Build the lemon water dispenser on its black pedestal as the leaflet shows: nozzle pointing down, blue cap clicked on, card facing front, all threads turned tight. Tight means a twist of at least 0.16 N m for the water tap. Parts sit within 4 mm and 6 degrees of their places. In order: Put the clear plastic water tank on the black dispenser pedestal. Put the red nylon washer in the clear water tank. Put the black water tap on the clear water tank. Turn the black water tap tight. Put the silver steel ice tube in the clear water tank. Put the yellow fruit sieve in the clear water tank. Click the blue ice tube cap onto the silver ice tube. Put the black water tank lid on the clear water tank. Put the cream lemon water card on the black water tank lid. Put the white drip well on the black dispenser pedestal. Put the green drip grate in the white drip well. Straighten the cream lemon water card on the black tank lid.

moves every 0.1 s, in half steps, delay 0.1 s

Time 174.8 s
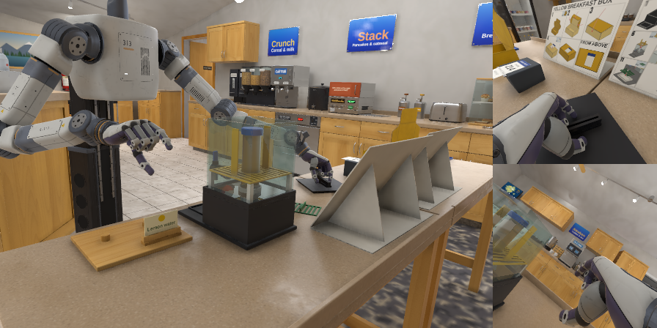C514 R451542435565566462557425468048t515504624i515590626m506544574r490540566l478539560e328543484 L584592579511584447402499479023t515480624i515427626m506456574r490460566l479461560e478529618

Li500506500
Lt500495500i500506500
Lt500494500i500506500
Lt499494500i500506500
Lt499494500i500506500
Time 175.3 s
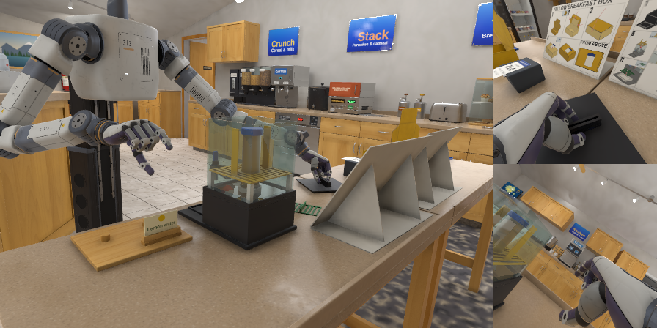C514 R451542435565566462557425468048t515504624i515590626m506544574r490540566l478539560e328543484 L584592579511584447402499479010t515471625i515436626m506456574r490460566l479461560e478529618

Lt500494499i500501499
Lt500494498i501508498
Lt502483494i503519493m500500497r500500497l500500498
Lt503473489i505529488
Lt503470487i506531486m500500497r500500497l501500497
L497504500t502476490i504523489m500500497r500500497
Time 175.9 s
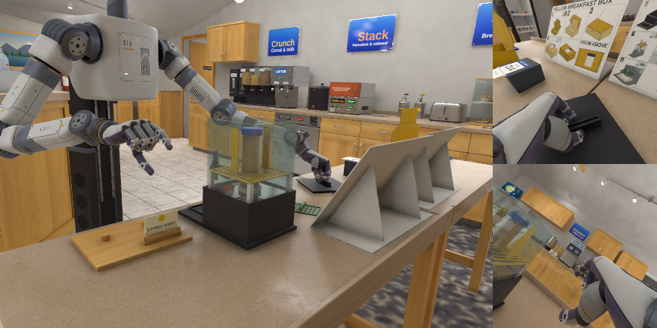C514 R451542435565566462557424468048t515504624i515590626m506544574r490540566l478539560e328543484 L585592579511584447402500479000t516465623i516443624m506456572r490460564l478461558e478529618

Lt502475489i504525488m500500497r500500497l501499498
Lt502474488i504526487m500500497r500500497l500500498
Lm500500497r500500497l500500498
hold
Li504526487m500500497r500499497l500499498
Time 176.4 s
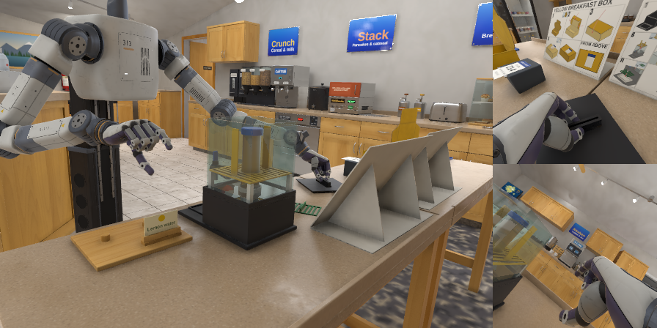C514 R451542435565566462557424468048t515504624i515590626m506544574r490540566l478539560e328543484 L584592579512584447402500478000t517464623i517442625m506456567r490460559l479460554e478529618

R502492499e500492500 L499496498e500492500
R500476500e500476500 L499480498m500500497l500499498e500476500
R500458500e499460498 L500460500t502477490i504523489m500499498r499499499l500499498e498464501
R498446501e499452496 L500442500t502481493i504520492m500499498r499499499e496458505
R498448501e499454496 L498444501t502483493i503518492l500499499e498458507
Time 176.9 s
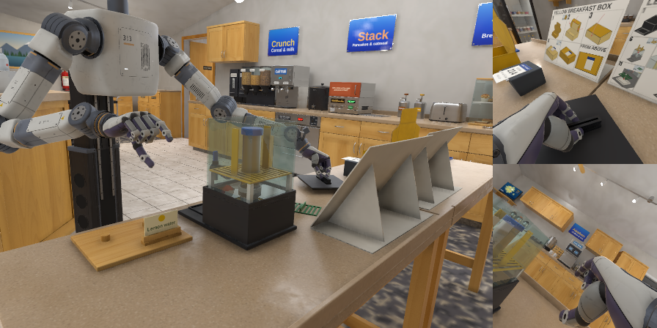C514 R451534435565566462557425468048t515504624i515590626m506544574r490540566l478539560e328536483 L584585578511584447402499479001t516464623i519442625m506455563r490458557l478459551e478523619

R500454500e500456497 L500450500r500499499e498458504
R500460500e500458500 L501458502t506480492i498521490r500498499e500458500
R502460499e501458502 L502458499t508479492i503523489e500458500
R500462500e501458504 L500462500t506475490i504525488e500456500
R500474500e502464509 L498472501t505474489i502527486e502458493
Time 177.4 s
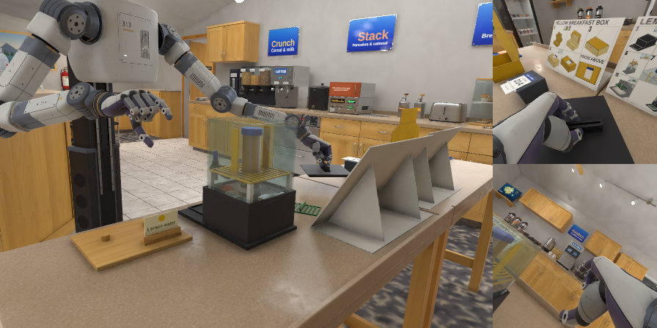C514 R451523435565566462557425468048t515504624i515590626m506544574r490540566l478539560e328526483 L584574578511584447402499479001t515464623i518442625m506455563r490457556l478458551e478512619

Re500480507 Lt506473488i504528486e501476494
hold
hold
hold
hold
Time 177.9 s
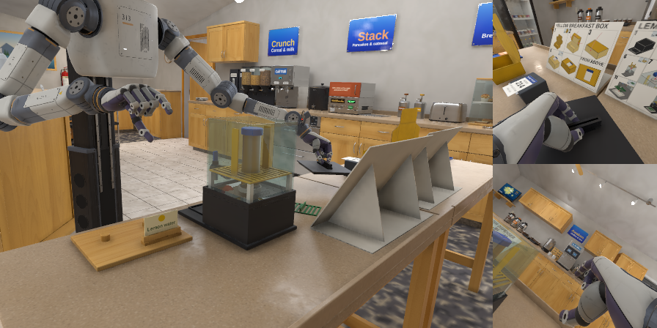C514 R451522435565566462557425468048t515504624i515590626m506544574r490540566l478539560e328523484 L584572578511584447402499479001t516465623i516443625m506455562r490457556l478458551e478509618

L493482490
R498498501 L484464479500504500500
L474448462500510497500
L465440451500514497500
L457434440500516500500
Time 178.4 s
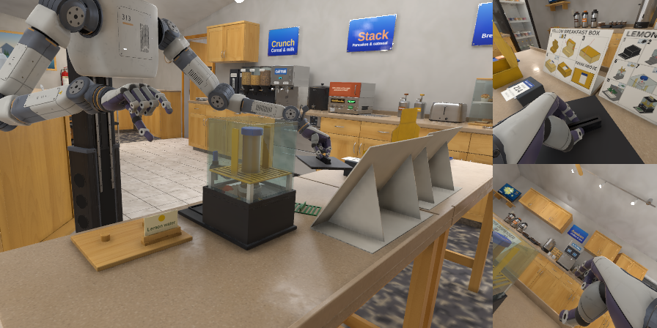C514 R451522435565566462557425468048t515504624i515590626m506544574r490540566l478539560e328523484 L580565573510584446401500483001t516465623i516443625m506455562r490457556l478458551e475512621

L454428437500516500500
L452424434500518500500
L452424434499518498500
L452424431499518498500
L452424431500518500500e506496495
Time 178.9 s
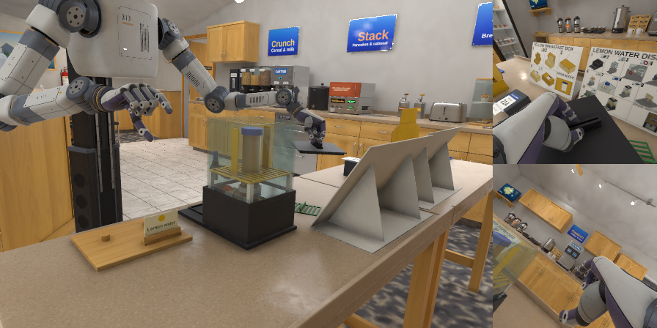C514 R451522435565566462557425468048t515504624i515590626m506544574r490540566l478539560e328523484 L567545555502584446400502498001t517465623i516443625m506455562r490457556l478458551e470516623

L452424431500518500500e512490493
L453424432500518500500
L453424432499518498500
L452424434500518497500
L449424430502518499500
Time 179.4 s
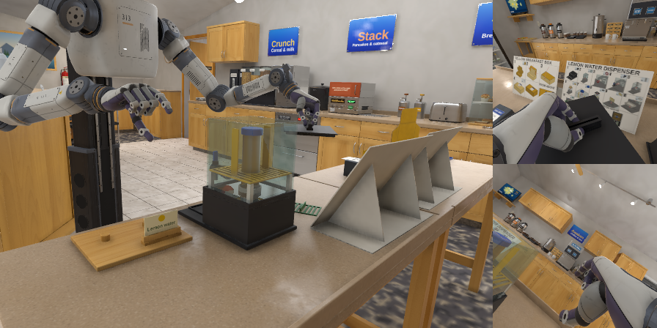C514 R451522435565566462557425468048t515504624i515590626m506544574r490540566l478539560e328523484 L555526538495584446401503514001t517465623i516443625m506455562r490457556l478458551e474514619

L451428429500520500500
L447436425500520500500t503472488
L445444421500520500500
L441454417500522497500
L439462413500524497500
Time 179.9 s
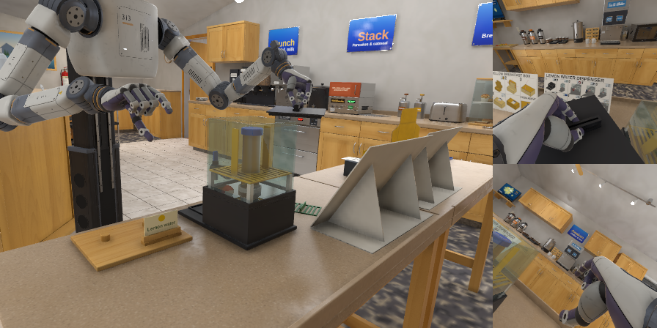C514 R451522435565566462557425468048t515504624i515590626m506544574r490540566l478539560e328523484 L541510518487585449405504531001t516465624i516443625m506455562r490457556l478458551e478510608

L438474412500522500500
L436478410500522500500e505486448
L436482410500524497500e515474461
L438482412500524497500e524462469
L438480412499524498500e532450473
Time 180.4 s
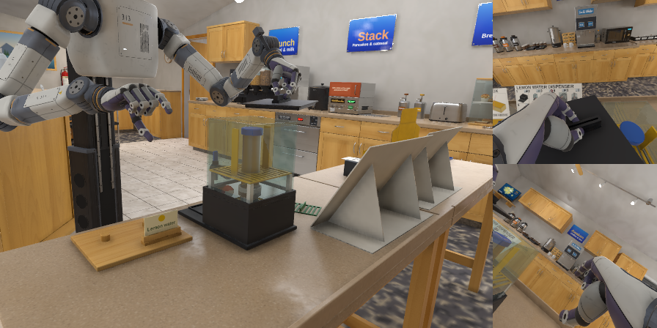C514 R451522435565566462557425468048t515504624i515590626m506544574r490540566l478539560e328523484 L524505496478586453413505550001t516465624i516443625m506455562r490457556l478458551e481504597

L438480412499522498500e528452464
L439482413500522497500e513462447
L438486412500522500500e496474435
L443498423500520500500
R499500498 L457514440499514498500
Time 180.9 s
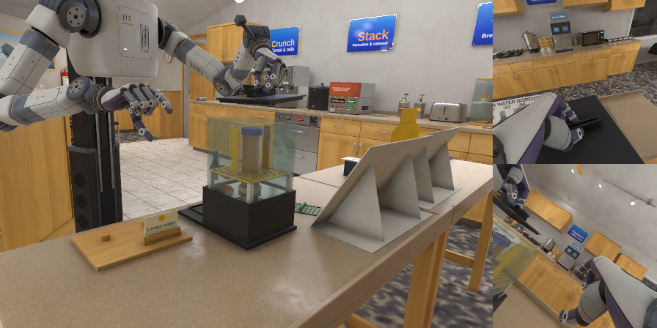C514 R451522435565566462557425468048t515504624i515590626m506544574r490540566l478539560e328523484 L508502474470586458425506566001t516465624i516443625m506455562r490457556l478458551e483495584

L476530468499508498500
L491536489
L501526502
L501508502500500500500
hold
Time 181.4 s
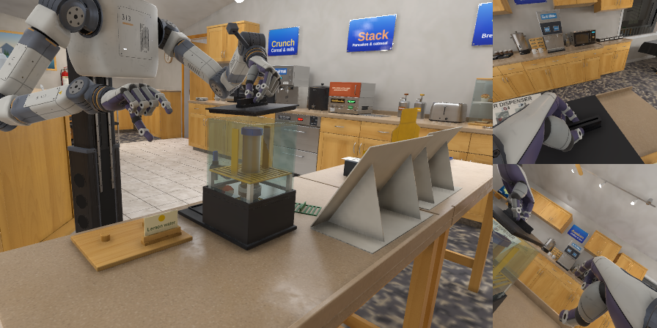C514 R451522435565566462557425468048t515504624i515590626m506544574r490540566l478539560e328523484 L505508470469586459427506568001t516465624i516443625m506455562r490457556l478458551e480497581

hold
hold
hold
hold
L500510503497506500500
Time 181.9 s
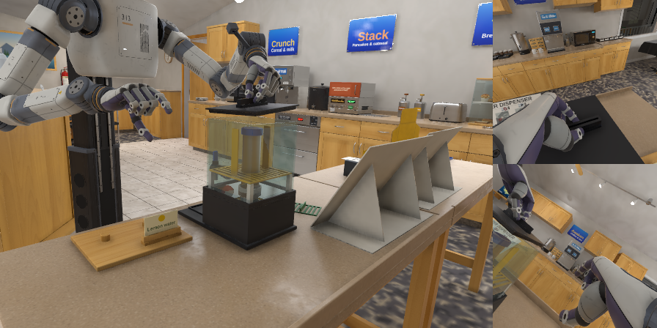C514 R451522435565566462557425468048t515504624i515590626m506544574r490540566l478539560e328523484 L505508470469586459427506568001t516465624i516443625m506455562r490457556l478458551e480497581

L501518504493512500500
hold
L502504503
L500500500
hold
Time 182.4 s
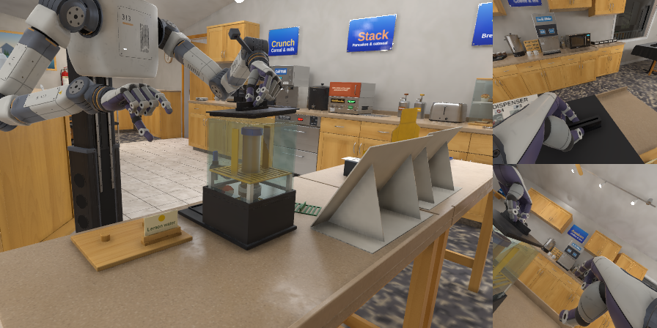C514 R451522435565566462557425468048t515504624i515590626m506544574r490540566l478539560e328523484 L505511470467585458431508572001t516465624i516443625m506455562r490457556l478458551e480499583

Lt502472488
hold
hold
L503498500
L506500501
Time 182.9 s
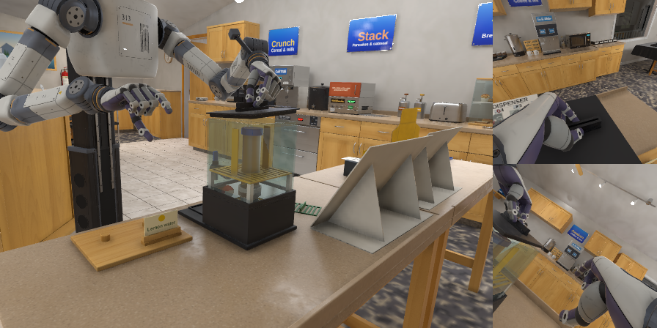C514 R451522435565566462557425468048t515504624i515590626m506544574r490540566l478539560e328523484 L505511470467585458431508572001t516464624i516442625m506455562r490457556l478458551e480499583

L507502500
L504506499
L499508498
L493508500
L490506500
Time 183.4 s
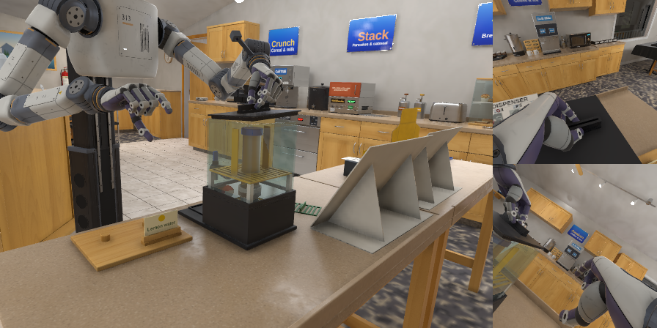C514 R451522435565566462557425468048t515504624i515590626m506544574r490540566l478539560e328523484 L506513470467585458431508572001t516464624i516442625m506455562r490457556l478458551e480499583

L491504502
L496504501
L498506501499500506500
L500510500499502508500
L502510499499502508500
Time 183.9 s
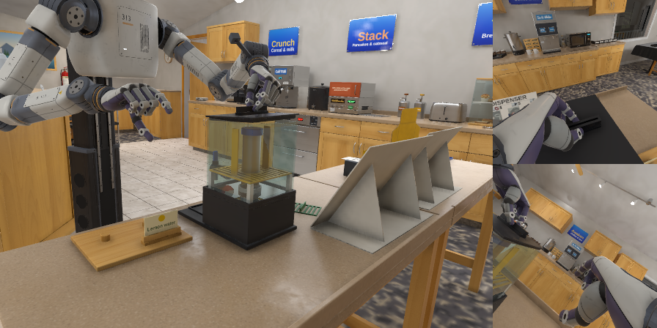C514 R451522435565566462557425468048t515504624i515590626m506544574r490540566l478539560e328523484 L505514470464583458431507572001t516464624i516442625m506455562r490457556l478458551e479500583

L502510499500500507500
L502510499
L502510499501500504500
hold
hold
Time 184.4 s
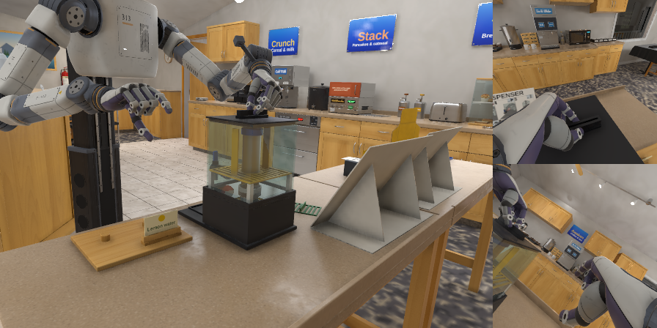C514 R451522435565566462557424468048t515504624i515590626m506544574r490540566l478539560e328523484 L506516470461582458431503572001t516464624i516442625m506455562r490457556l478458551e479500582

Lt502478491i504523489
Lt501491497i502509497
Lt500501500i500499500
Lt499503500i498497500
Lt499505500i498496500
Lt499511500i499489500m500500502r500501502l500501501
Lt499512500i499489500m500501507r500502506l501502505
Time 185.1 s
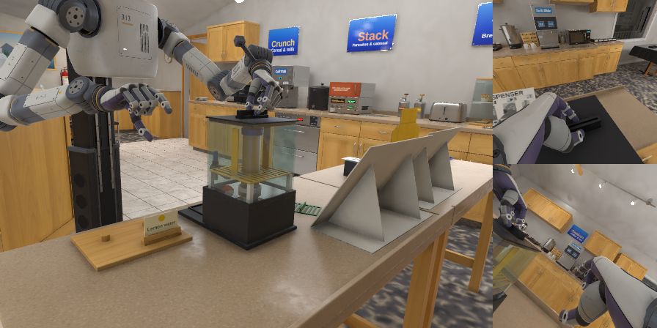C514 R451522435565566462557425468048t515504624i515590626m506544574r490540566l478539560e328523484 L506516470461582458431503572010t516471624i515436625m506455563r490457556l478458551e479500582

Lt500507500i500494500m500501505r500502504l500502504
Lt500501500m500501508r500502506l501502506
Lr500501505
Lm500500505r500501505l501500504
Lr500500502
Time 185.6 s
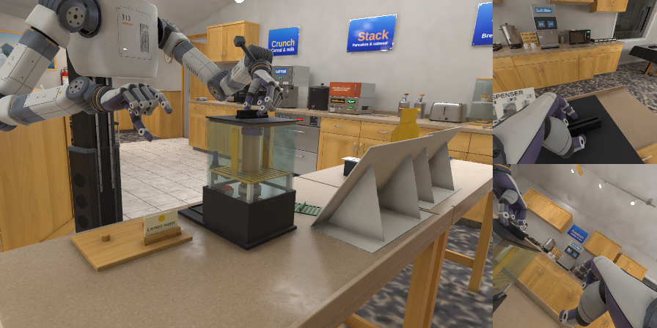C514 R451522435565566462557425468048t515504624i515590626m506544574r490540566l478539560e328523484 L506516470461582458431503572019t515477624i515429625m506457573r490460565l479461559e479500582

Lr500500501l500500501
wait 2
R498512501507500502500t500510500i500490500 L500478500
R497526500515500503500t500512500i500489500 L499456506499498498500
R494540499523502507500t500511500i500489500 L498446524497492492500
R493546500529502508500t500510500i500488500 L495458549494486489500
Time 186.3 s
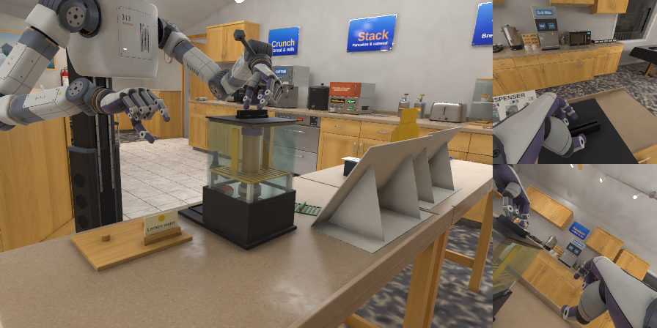C514 R451527435564570468559429461032t515515624i515579626m506544574r490540566l478539560e327522482 L506510472463582457429505570018t515477624i515429625m506457574r490460566l479461560e480500584

R494554502533502510500t500509500i500489500 L492480572491478484500
R494558502534500512500t500508500i500494500 L490504586490474480500
R493560500534500512500t500502499i500495499 L488518593489470479500
R492560499534502512500t501511498i501486497m500500498r500500498l501501498 L488520590489470479500e461558593
R492562499536502510500t500503499i500496499m500500501r500500499l501500500 L487526588489472479500
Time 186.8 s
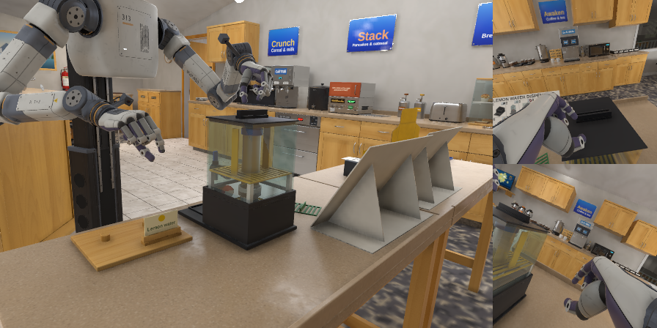C514 R449542436556582491564450442014t515525624i516565625m506544573r490540566l479539559e326518476 L504509492489582443417524551018t515477624i515429625m506457574r490460566l479461560e474513605

R493562500536502510500t501509498i501492498m500500498r500500498l500501498 L488532590489472479500
R492562499537502512500t499496501i499508501m500500501r500500501l500500501 L488542593489470479500
R493562500535500513500 L488548590489470479500
R493562498534500512500i499507502 L487556588489470479500
R493562498534500512500 L488560587489470479500
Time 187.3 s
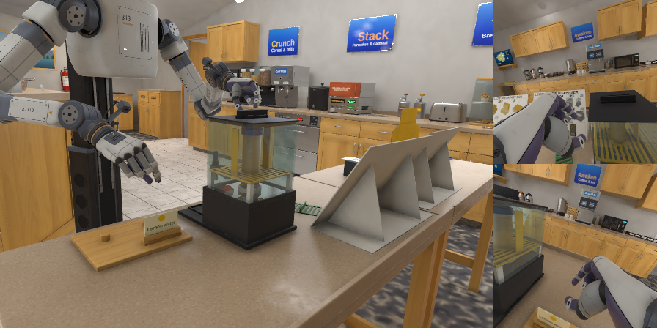C514 R446558437548586517567477430015t515526624i515568625m506544574r490540566l479539559e327512466 L502519515520574436414545525018t515477624i515430625m506457574r490460566l479461560e453527627

R494556499533502510500e516470455 L491558580490472480500
R494550499527502509500 L492554572491476482500
R494540499523500507500 L494544558493482485500e406514532
R494532499516500505500 L494534542494486489500e429510519
R499518498510500503500 L497518522497490492500e459506506
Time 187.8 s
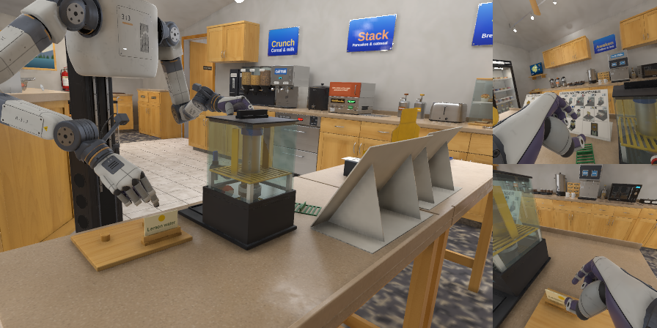C514 R445570437542583536567498426016t515525624i515568626m506544574r490540566l479539559e331506456 L501530532542565437419558505018t515477624i515430625m506457574r490460566l479461560e428532638

L499508508e483502501
Le497500500
hold
hold
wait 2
R500514503
